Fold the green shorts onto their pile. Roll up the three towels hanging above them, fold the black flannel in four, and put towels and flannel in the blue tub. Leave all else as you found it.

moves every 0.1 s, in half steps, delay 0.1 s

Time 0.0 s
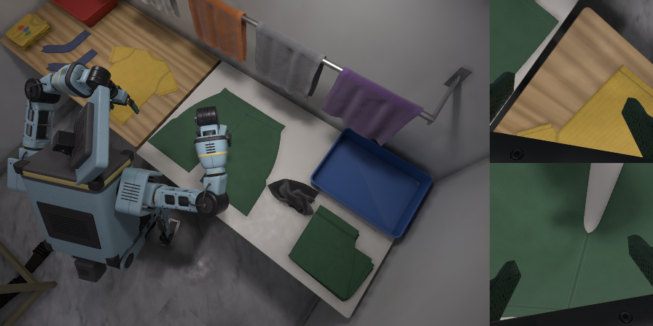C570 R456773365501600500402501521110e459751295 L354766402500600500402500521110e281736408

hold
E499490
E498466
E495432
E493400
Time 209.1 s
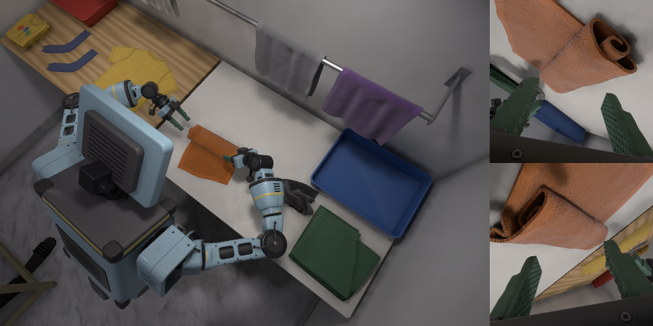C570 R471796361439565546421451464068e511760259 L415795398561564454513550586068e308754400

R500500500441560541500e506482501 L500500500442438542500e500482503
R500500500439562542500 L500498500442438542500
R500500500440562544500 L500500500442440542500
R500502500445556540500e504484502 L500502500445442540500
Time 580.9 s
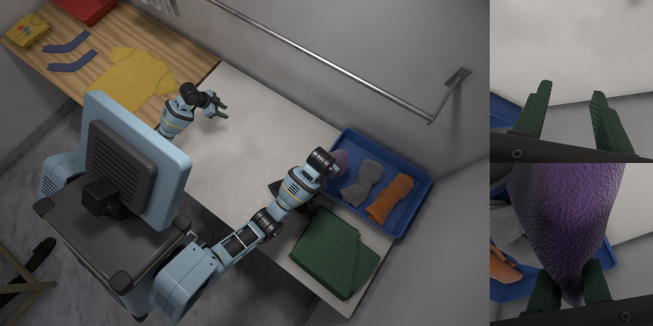C570 R570765336533591527437500577019e507761277 L465780405558581508486500599040e385777358

B499488508
B498483511
B498478514
B498475516
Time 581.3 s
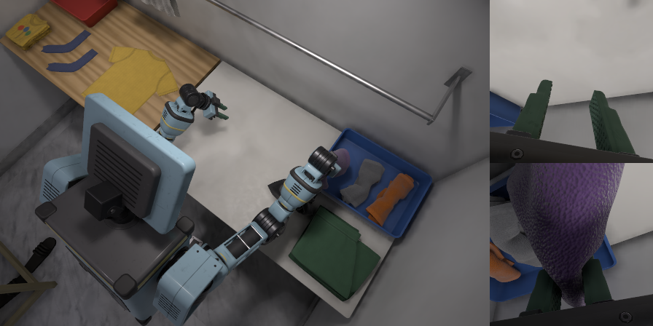C570 R572765337532591527435500576019e511761276 L466780403557581510483500599040e387777352

B498471518
B497468520
B497466522
B497464523
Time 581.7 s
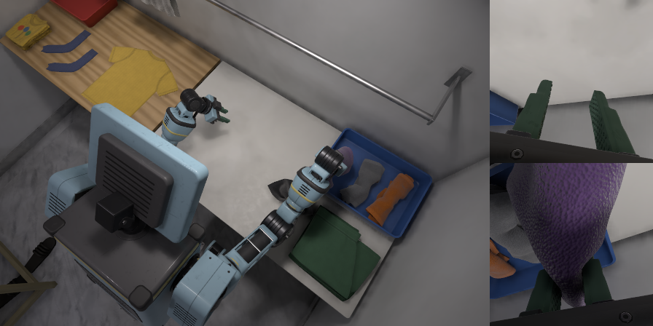C570 R576765338531591529431500573019e518761275 L467780399557581512478500598040e391777346

B497463524
R500500500 B497463524
B497463524
R500500500500498500500 B497464523
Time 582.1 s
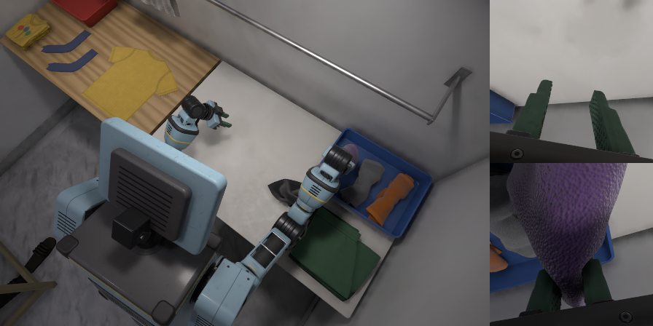C570 R583765340529591531426500567019e531761273 L469780393556581517471500596040e398777332

R500500500 B497466522
B497468520
B498471519
B498475516
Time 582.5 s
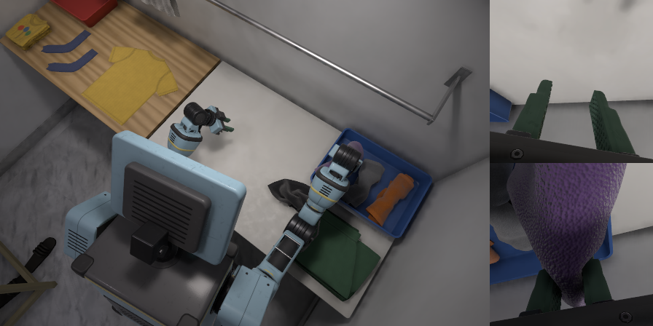C570 R588765342526591533422500562019e538761272 L471780388555581520465500594040e403777325

B498479513
B498484511
B499488508
B499493505
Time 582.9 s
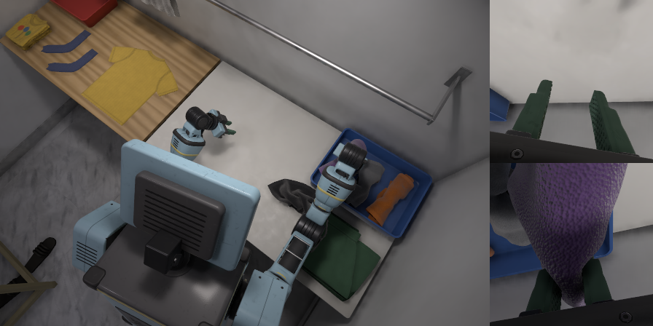C570 R591765344525591534419500559019e546761272 L473780385553581523461500592040e407777318

hold
hold
hold
hold
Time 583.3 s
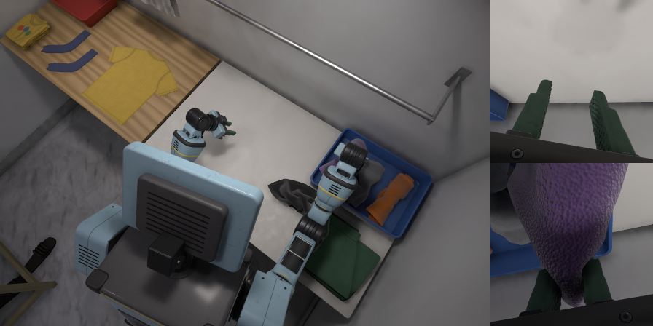C570 R591765345525591534419500558019e546761272 L473780385553581523460500592040e408777318

hold
hold
hold
hold
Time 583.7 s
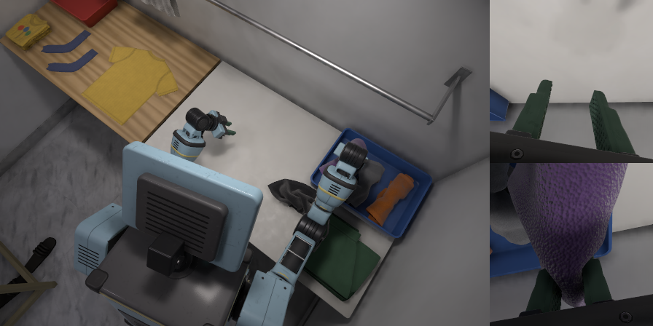C570 R591765345525591534419500558019e546761272 L473780385553581523460500592040e408777318

hold
hold
hold
hold
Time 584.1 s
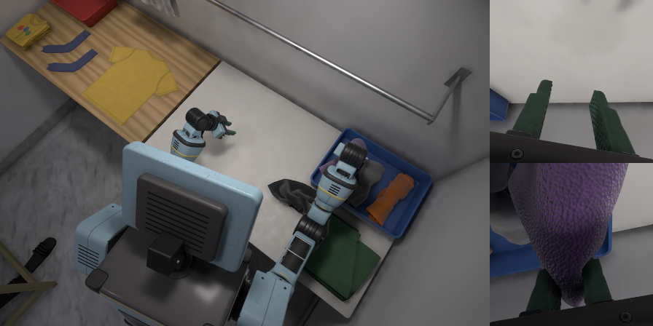C570 R591765345525591534419500558019e546761272 L473780385553581523460500592040e408777318

hold
hold
R514510503
R528522506500500500500
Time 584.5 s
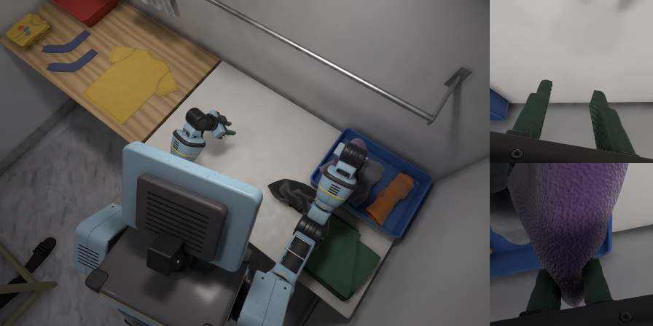C570 R591765345525591534419500558019e546761272 L473780385553581523460500592040e408777318

R536528505
R535526506
R535526506500500500500
R535526506500502500500
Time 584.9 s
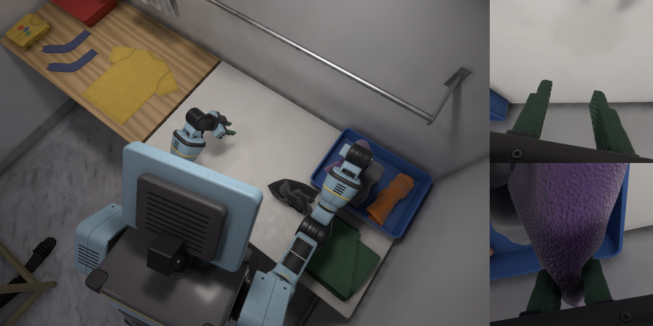C570 R598770346525591534419500559019e548760271 L473780385553581523460500592040e408777318

R535524495499502498500
R532520483498500494500
R531520475498498494500
R533520474498498494500
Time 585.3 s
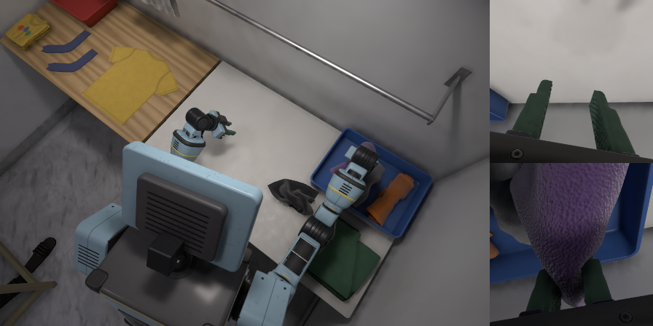C570 R606776344527591532420502560019e551760268 L473780385553581523460500592040e408777318

R534520476496500495500
R532520477496500495500
R534518476496500495500
R534520476496500495500
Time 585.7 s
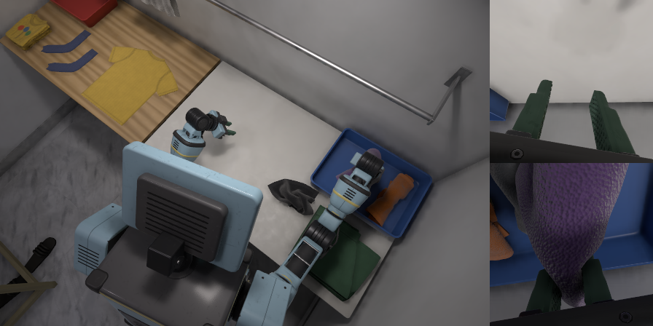C570 R612780339530591531420506560019e553761266 L473780385553581523460500592040e408777318

R530516477495498493500
R530514477495498493497
R529510480497500493500
R531512479495500493500
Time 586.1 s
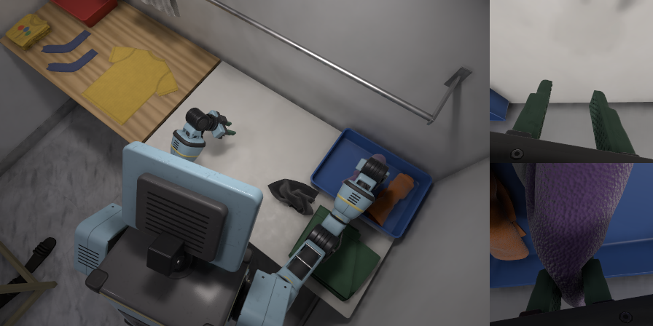C570 R619784334533590528420511559019e556762262 L473780385553581523460500592040e408777318

R530512477495500493500
R530510477495500493500
R530510477495500493500
R531510479495500493500
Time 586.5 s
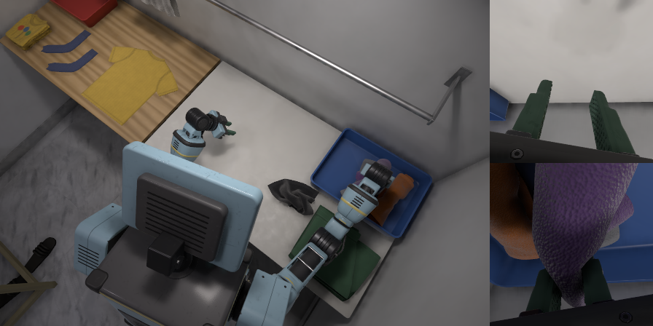C570 R626786330537589525421516559019e558762259 L473780385553581523460500592040e408777318

R529512480495500493497
R528512478495500493500
R530510477495500493500
R529510480496500495500
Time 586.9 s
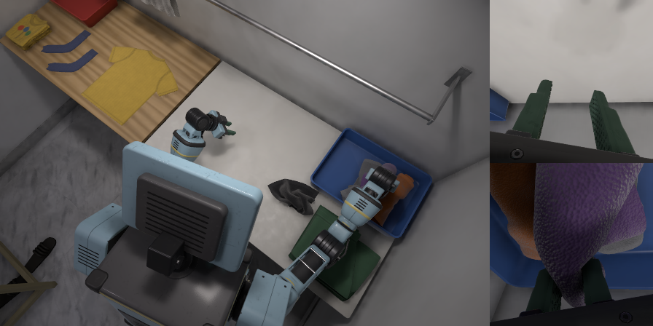C570 R632789325541589522422522558019e560762257 L473780385553581523460500592040e408777318

R517506489
hold
hold
hold
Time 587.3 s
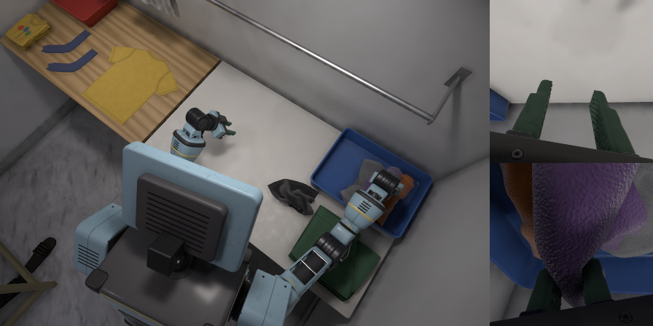C570 R636790322542588521422524558019e562762256 L473780385553581523460500592040e408777318

hold
hold
hold
hold
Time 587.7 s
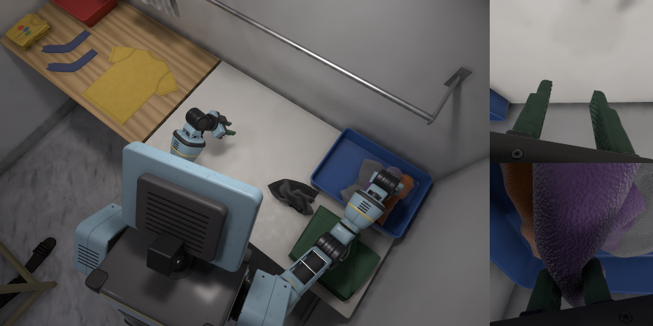C570 R636790322543588521422524558019e562762256 L473780385553581523460500592040e408777318

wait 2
R503514497498498494500
R505530496494498490500
R505536496492500490500
R503534497492500490497
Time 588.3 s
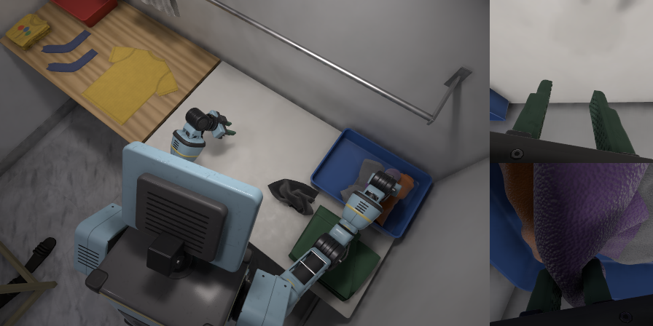C570 R636794322546587518423529557019e561763255 L473780385553581523460500592040e408777318

R505534496494500490500
R505536496494500490500
R505534496492500490497
R503532497492500490500
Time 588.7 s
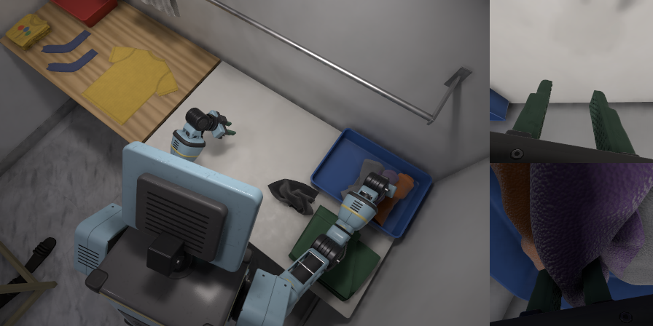C570 R637802321552584514425537556019e560766254 L473780385553581523460500592040e408777318

R502520499495500493500
R500508500499500496497
hold
hold
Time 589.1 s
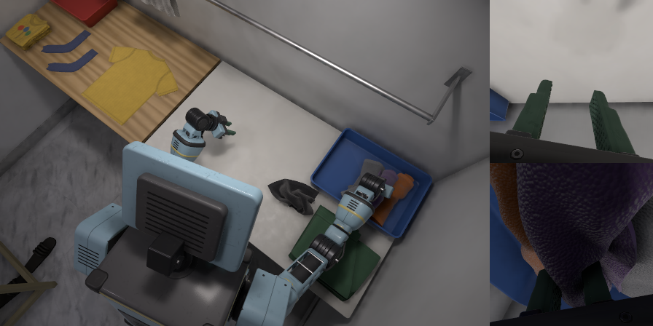C570 R638805321555583512427541555019e559767254 L473780385553581523460500592040e408777318

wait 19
R497506503
R491512506
R490514506
R491512506500500500497
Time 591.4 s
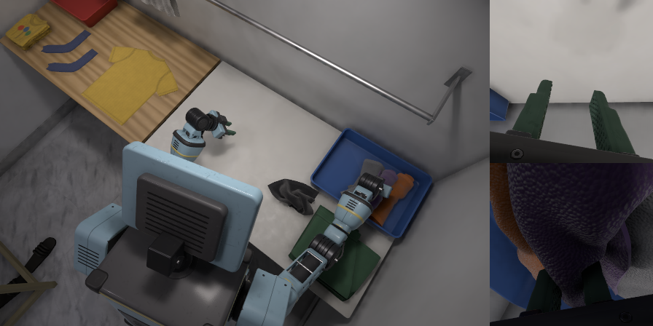C570 R637807321555583512427541555019e558767255 L473780385553581523460500592040e408777318

R495508504
R498504501
hold
hold
hold
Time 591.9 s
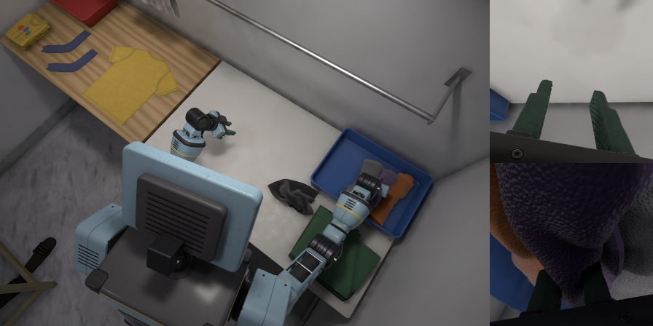C570 R636808322555583512427540555019e557768255 L473780385553581523460500592040e408777318

hold
hold
R500500500499500498496
R500500500499500498508
R500500500500500500517
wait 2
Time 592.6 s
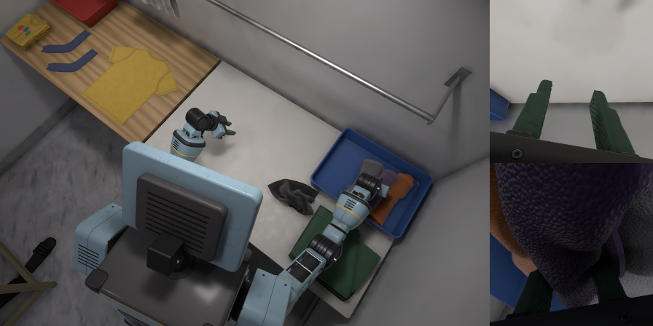C570 R636808322555583512427541555035e557768255 L473780385553581523460500592040e408777318

hold
R500500500500500500508
R500498500
R500496500500500500509
hold
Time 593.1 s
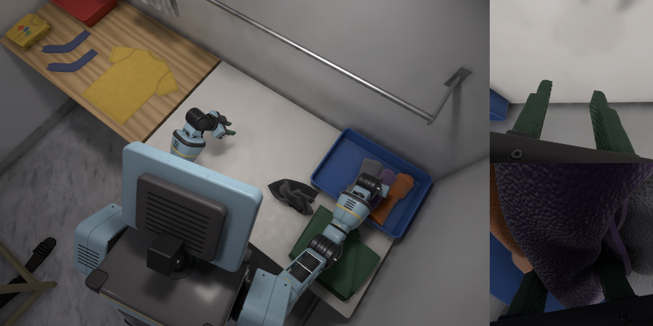C570 R636808322555583512427541555043e557768255 L473780385553581523460500592040e408777318

R499498503500500500507
R499496503
R497496503500500500507
R498496501
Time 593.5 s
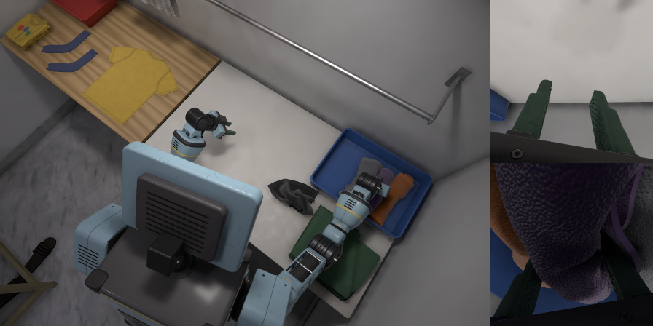C570 R635807322555583512427541555065e557767255 L473780385553581523460500592040e408777318

R498496501
hold
hold
hold
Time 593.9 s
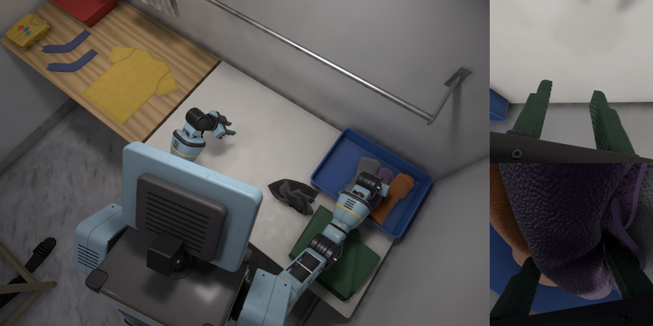C570 R635806322555583512427541555066e557768255 L473780385553581523460500592040e408777318

R488484498
R479468495
R474460495
R476460494
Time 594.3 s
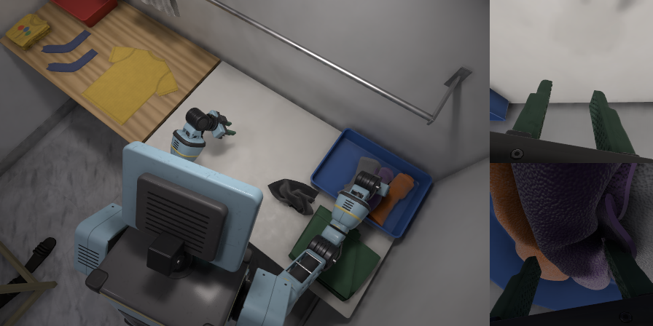C570 R632802322555583512427541555066e557769254 L473780385553581523460500592040e408777318

R474458495502500506500
R475452497506500509500
R476448499506500510500
R474450500506500510500
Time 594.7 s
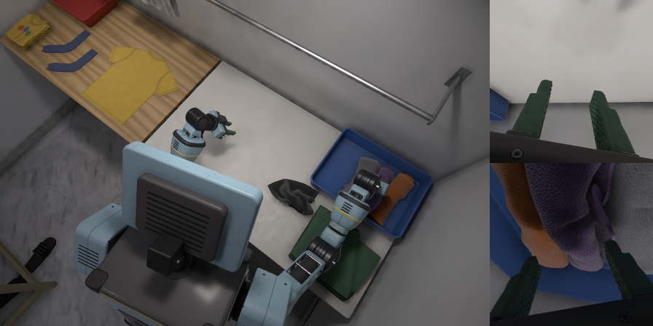C570 R627792321552584514425536556066e557770252 L473780385553581523460500592040e408777318

R474450500508500510500
R477454501506500510500
R486470501
R494490500501500502500
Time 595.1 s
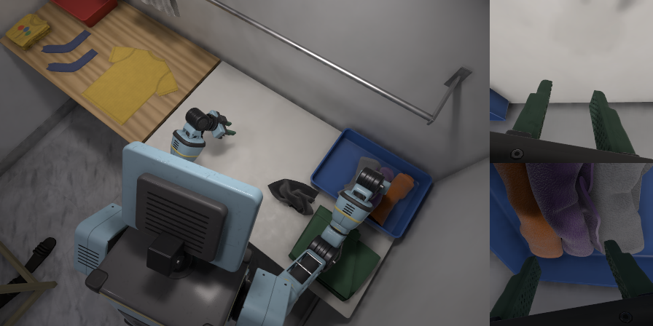C570 R621781321545587519423528557066e557769254 L473780385553581523460500592040e408777318

hold
hold
R501500502
R498500507 B500499499
R493500514500498500500 B499499496
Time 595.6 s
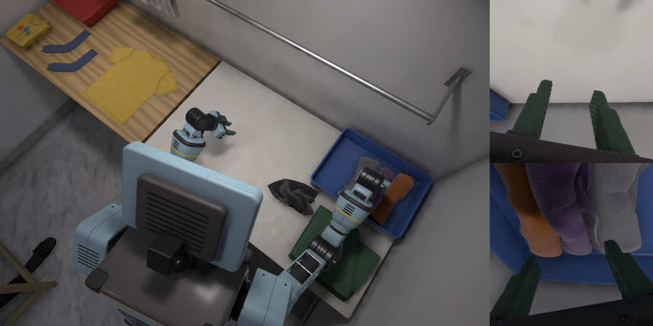C570 R621781321545587519423528557066e557769254 L473780385553581523460500592040e408777318

R489500522 B498499493
R484500530500496500500 B498499490
R479500539500494500500 B498498487
R477502544500494500500 B497498484
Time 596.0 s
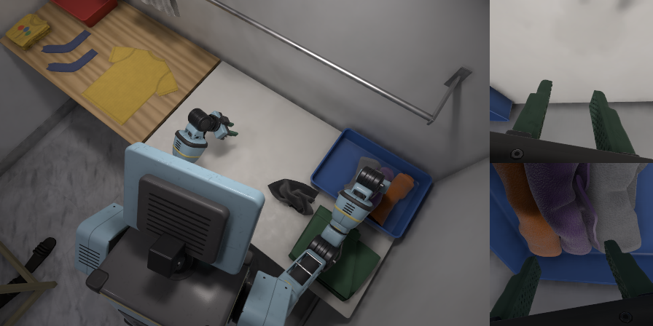C570 R621781322545587519423528557066e557768254 L476780383554581522462500593040e410777317

R474500550500492500500 B497498482
R470498555502492499500 B496498480
R467498562502492499500 B496498479
R466500563500492500500 B496497478
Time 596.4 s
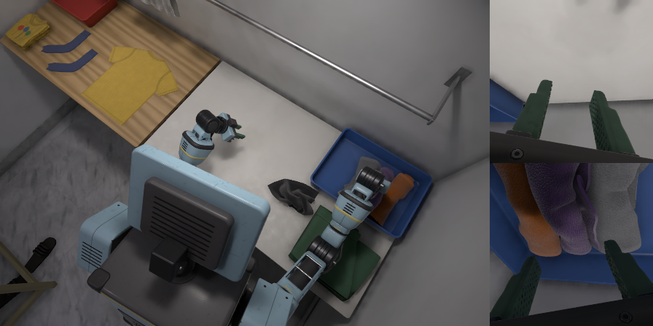C570 R621781321546587519423528557066e556765252 L485780380555581519467500594040e415777317

R465500564500490500500 B496497478
R466500565500490500500 B496497477
R465500565500490500500 B496498477
R465498564500490500500 B496498478
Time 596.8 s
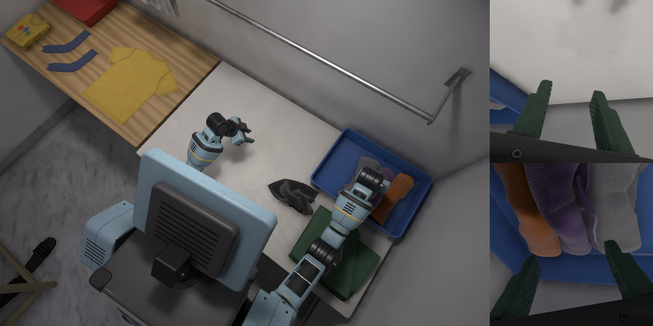C570 R621781321545587519423528557066e554760251 L495780374556581515473500596040e421777317

R468500561500492500500 B496497479
R471498556500492500500 B496497480
R473500550501492502500 B496498482
R476500544501494502500 B497498484
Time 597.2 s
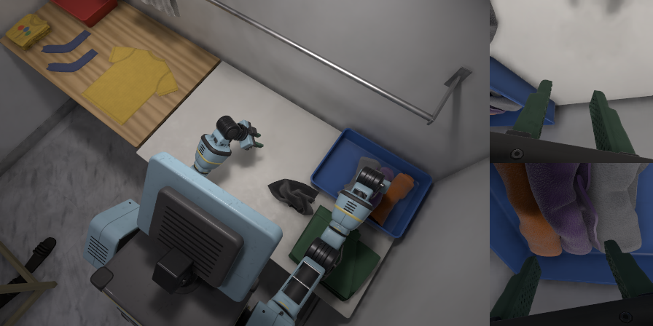C570 R621781321545587518423528557066e553753250 L505780368557581512480500598040e428777316

R479500541502496499500 B498498487
R486500532502496499500 B498499489
R489502522500496500500 B499499492
R492498513 B499500495
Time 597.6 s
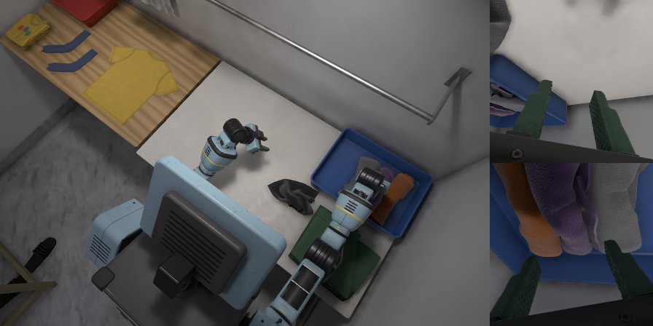C570 R622781321545587519423527558066e552748249 L511780364557581509484500599040e432777315

hold
hold
hold
hold
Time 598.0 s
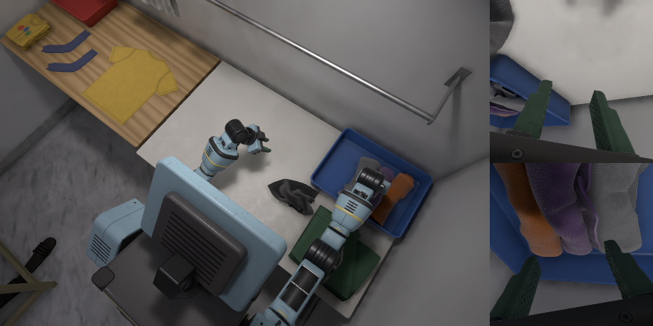C570 R621781321545587519423528558066e551747249 L512780364557581509485500599040e432777315

R475506496502498503497 L501508484498488501500
R448510493502496506494 L500516470496474505500
R437514492503496508500 L502520462495468506500
R438510493503498508500 L502518462496470505500
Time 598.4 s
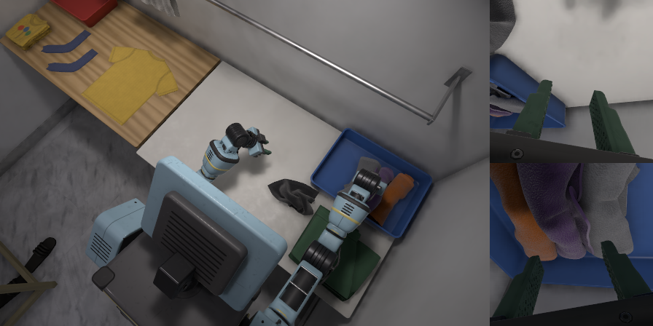C570 R614783320543588521421525556060e548756246 L512782359554583514473502596040e433780310

R440514492501496509500 L502522462496470505500
R438512493501496509495 L500520463495470506500
R438512493504496509500 L500520463495470506500
R438512493504496509497 L500520463498470507500
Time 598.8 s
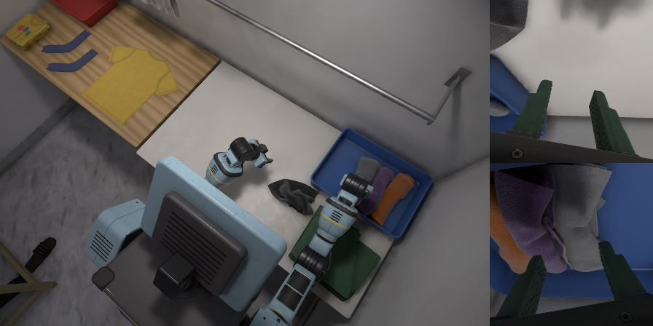C570 R602785319538590523419520555055e544764244 L513786352548585522454503589040e435784304

R440512492501496509500 L500520460496470505500
R440512492501496509497 L500520460495470506500
R438512493503496508500 L500520463495468506500
R438512493503498508497 L500520463496470505500
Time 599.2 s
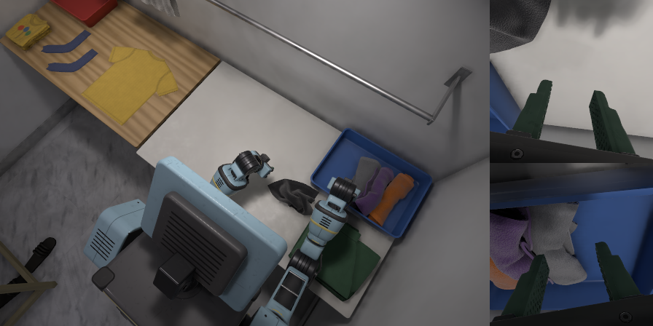C570 R589787317531591527416513553049e538771242 L512790344538588529435503576040e437786296

R438512493503496508500 L499520461496470505500
R438512493503496508497 L498520460495470506500
R440512492501496509500 L500520460495470506500
R438512493501496509497 L500520460496470508500e511500477
